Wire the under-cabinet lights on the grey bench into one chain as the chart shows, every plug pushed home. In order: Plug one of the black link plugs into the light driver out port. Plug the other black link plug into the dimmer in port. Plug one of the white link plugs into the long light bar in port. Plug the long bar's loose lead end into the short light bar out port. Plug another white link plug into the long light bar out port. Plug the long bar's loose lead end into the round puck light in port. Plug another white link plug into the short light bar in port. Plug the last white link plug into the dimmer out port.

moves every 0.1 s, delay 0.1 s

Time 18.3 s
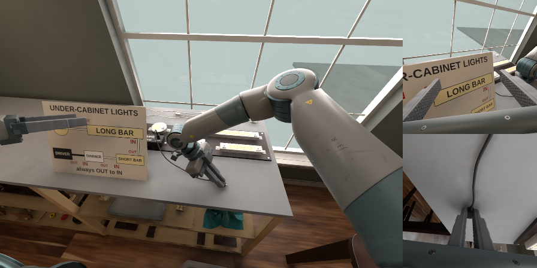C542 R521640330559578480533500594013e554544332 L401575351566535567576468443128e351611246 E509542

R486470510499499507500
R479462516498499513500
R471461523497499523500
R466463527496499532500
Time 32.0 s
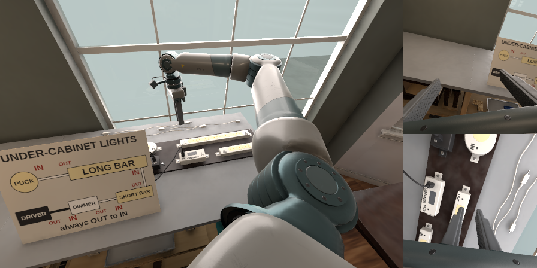C541 R475611403511599494466509594026e550544385 L345575207476535591588468535128e408612111 E450541

R537531561517506463500
R535534550515504466500
R532534536511502475500
R527532524
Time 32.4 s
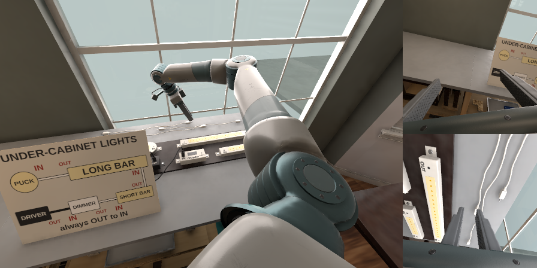C541 R488622425551586509478503597026e530549386 L345575207476535590588468535128e409612111 E450541

R519523513504500493500
hold
hold
hold
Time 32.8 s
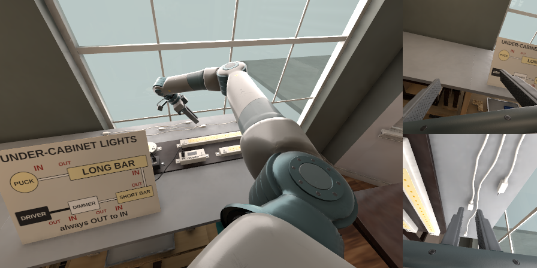C541 R493629430558580513478500598026e528552386 L345575207476535591588468535128e409612111 E450541

R501500500
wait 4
R500500499
hold
hold
R508502500500500500496
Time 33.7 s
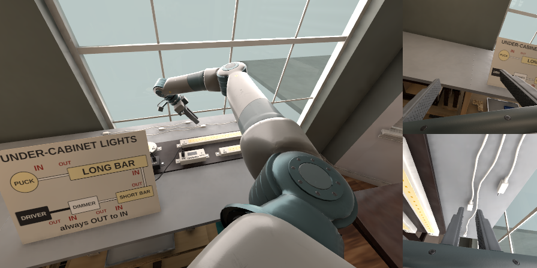C541 R493629430559580513478500598026e528552386 L345575207476535591588468535128e409612111 E450541

R516506502
R524513504
R527519505e516505500
R525521504
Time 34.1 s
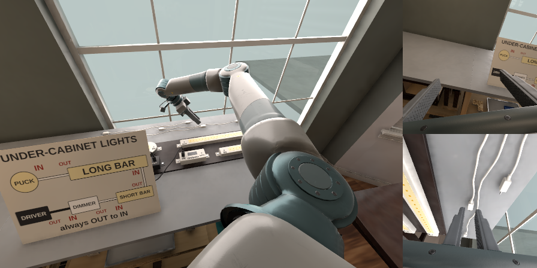C541 R497631430559580513478500598022e531553386 L345575207477535591588468535128e409612111 E450541

R520519503
R514514502
R510510501
R507506498
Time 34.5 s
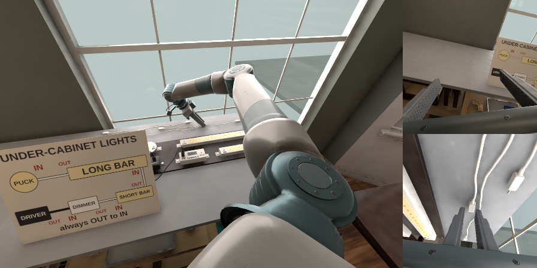C541 R503637432559580513478500598022e535554386 L345575207476535591588468535128e409612111 E450541

R504503496
R499504495
R495505495
R494506496
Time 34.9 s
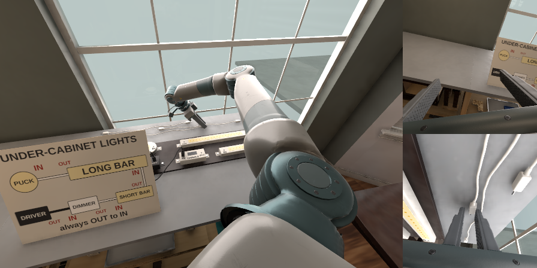C541 R505639431559580513478500598022e536555386 L345575207476535591588468535128e408612111 E450541

R495505498
R497503499
hold
hold
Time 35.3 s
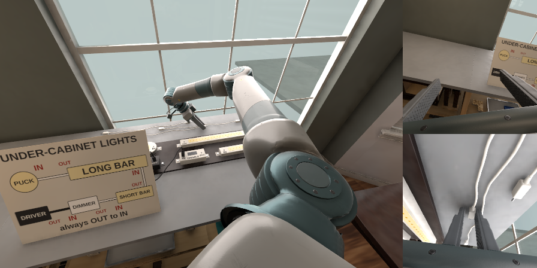C541 R503641430559580513478500598022e535556386 L345575207476535591588468535128e409612111 E450541

R500501499500500500478
hold
hold
hold
hold
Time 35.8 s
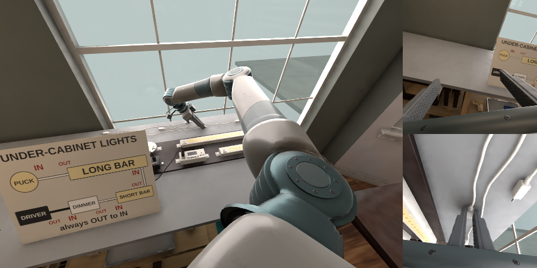C541 R503641430559580513478500598013e534556387 L345575207476535591588468535128e409612111 E450541

hold
R499491500
R499480501
R502462505499499502500
R509448508498498506500
R521445512495496515500
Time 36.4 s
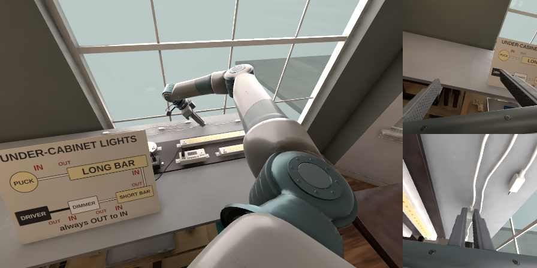C541 R503632431557581513477500597013e537552386 L345575207476535591588468535128e409612111 E450541

R533449513492494524500
R543460510489492532500
R549469505487492536500
R553477498487493538500
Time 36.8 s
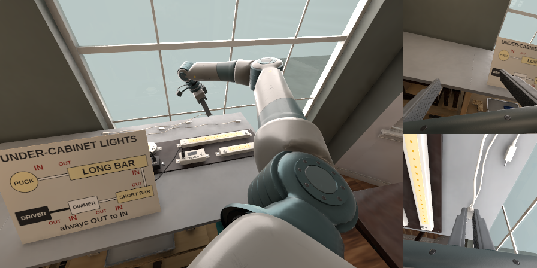C541 R512619435536593509471502596013e555547384 L345575207477535591588468535128e409612111 E450541

R555482493486495539500
R557486487486498540500
R558490482486500540500
R557493477486503541500
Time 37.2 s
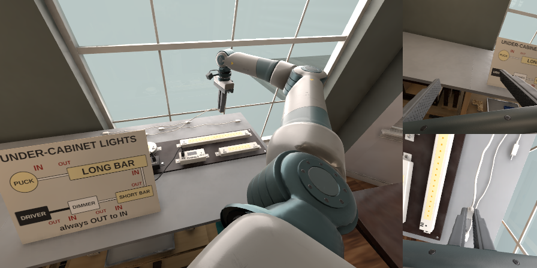C541 R529614433494600494465503594013e585551374 L345575207477535591588468535128e408612111 E450541

R556496473487506541500
R554499470488509541500e558526449
R551503467490511540500
R545508465492511537500
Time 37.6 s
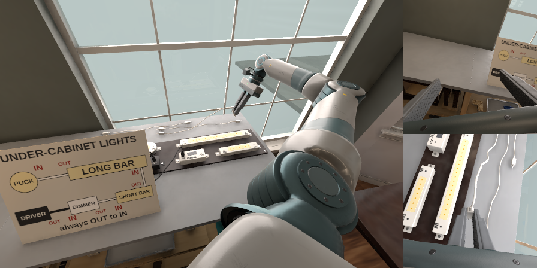C541 R546613425452586483470502595013e606557359 L345575207476535591588468535128e408612111 E450541

R539514465493511533500
R530520468495509525500
R522524472497506517500
R513525480
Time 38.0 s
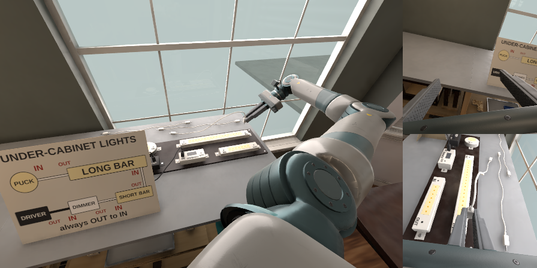C541 R557618415424564485480500598013e619567343 L345575208476535591588468535128e408612111 E450541

R507522487499501504500
R503514493
hold
hold
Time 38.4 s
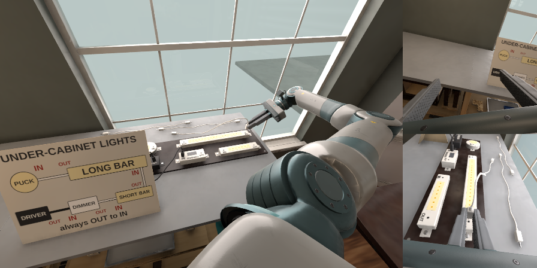C541 R560625411421559485482500598013e622571338 L345575208476535591588468535128e408612111 E450541

R500500499
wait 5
R499498499
hold
hold
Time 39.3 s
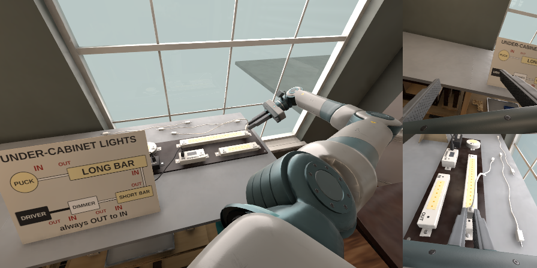C541 R560625411421559485482501598013e622571338 L345575208476535591588468535128e408612111 E450541

hold
hold
R500502500e499505500
R500504501500500501500
R500508501
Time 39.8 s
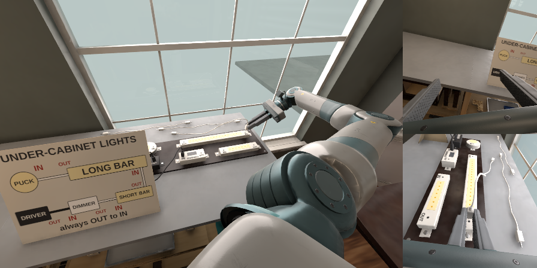C541 R560625411421559485482500598013e622571338 L345575208476535591588468535128e408612111 E450541

R500510501
R500511500
R500512499
R500512499
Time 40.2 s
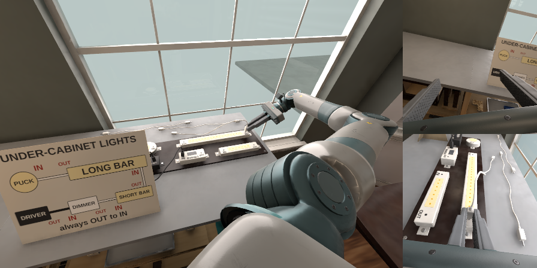C541 R560629411420558485482500598013e622573339 L345575208476535591588468535128e408612111 E450541

R500513499
R500515499
R500516499500500499500
R500516499
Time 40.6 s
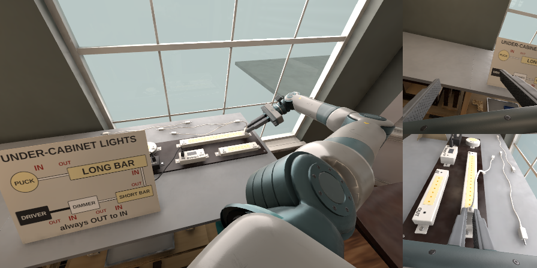C541 R560631412419557485482500598013e621573340 L345575208476535591588468535128e408612112 E450541

R500512499500500498500
hold
hold
R500506499
R500501499
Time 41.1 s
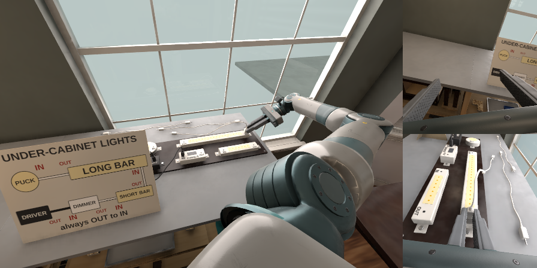C541 R560632412419557485482499598013e621574341 L345575208476535591588468535128e408612112 E450541

R500499499
R500498499
hold
hold
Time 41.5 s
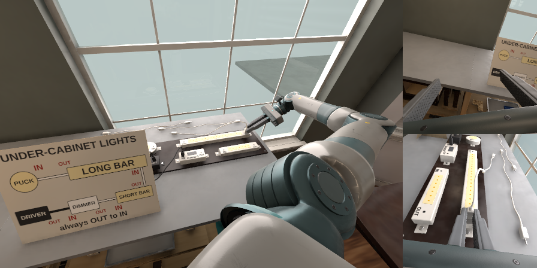C541 R560631411420559485482500598013e621573339 L345575208476535590588468535128e408612111 E450541

hold
R500498499500500500513
hold
hold
hold
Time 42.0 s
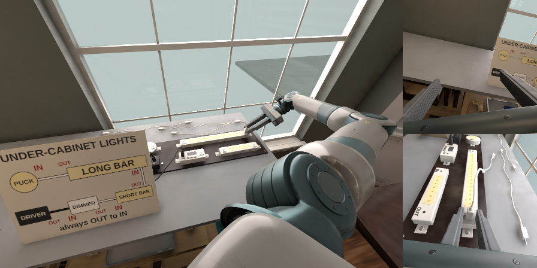C541 R559631411420559485482500598026e621573339 L345575208476535591588468535128e408612111 E450541

hold
R501499499
R501498499
R503497500
R506495500
R513488502
R520479504
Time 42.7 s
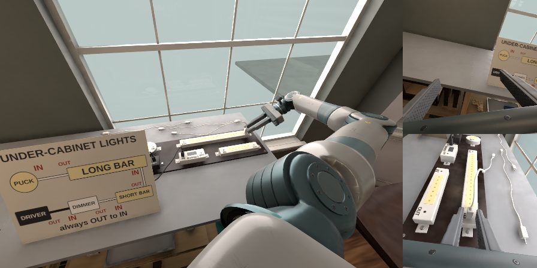C541 R560631411420559485482500598026e621573339 L345575208476535591588468535128e408612111 E450541

R526464508500501500500
R527450512498502501500e497489507
R519437516493508503500e498486505
R506429518487515504500e499487505
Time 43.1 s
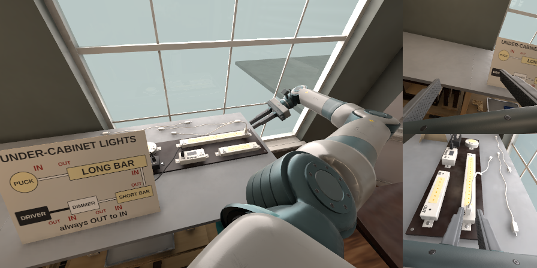C541 R568620414420558486483501599026e621569340 L345575208476535591588468535128e408612111 E450541

R491432518480522506500
R479437516475526508500
R469447514472528509500
R463454512470529509500
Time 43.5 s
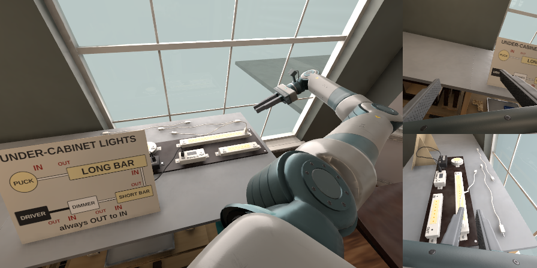C541 R567601419415553492501517598026e622566340 L345574208476535590588468535128e408612111 E450541

R458461511469528509500
R454466509468528509500
R451472508468527509500e506494491
R449477506467526508500e505492492
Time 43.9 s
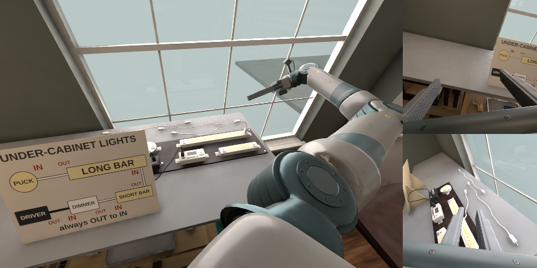C541 R555588423410544503527549583026e624563337 L345574208476535590588468535128e408612111 E450541

R448482505466526507500e503490496
R447487504465525506500
R447492502465524506500
R447496501465524505500
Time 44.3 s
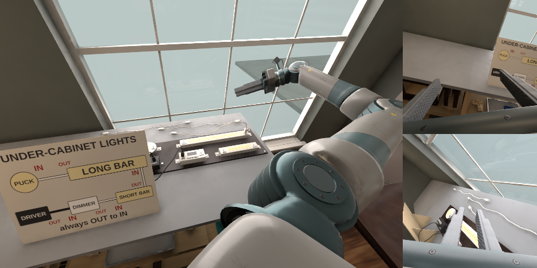C541 R539583426410541513541576550026e625560336 L345575208476535591588468535128e408612111 E450541

R448501499466523504500
R449504498466523502500
R451508497466522501500
R453511496467521501500
